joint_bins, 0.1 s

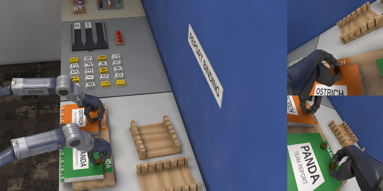R joints 61 33 -81 81 48 -53 -26, 510 -185 930, 0 0 -100, 80 60 1, 20, tips 15 30 125, 24 64 126, 6 65 125, -10 40 66, -22 39 59. L joints -78 30 76 81 -48 -56 32, 506 79 929, 0 0 -100, -93 -38 0, 20, tips 15 -30 124, 23 -65 125, 6 -64 124, -10 -40 65, -21 -39 59. Torso joints 766. Base. Camera 520 -1451 2135, 11 81 -58, 99 -14 0

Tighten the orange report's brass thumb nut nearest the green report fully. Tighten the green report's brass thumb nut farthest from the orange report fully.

128 127 128 130 125 127 132 11 129 141 124 127 122 126 128 121 126 128 128 127 129 128 127 128 127 128 129 131 128 125 52 128 128 128 128 128 128 128 126 128 128 128 128 128 128 128 128 128 128 128
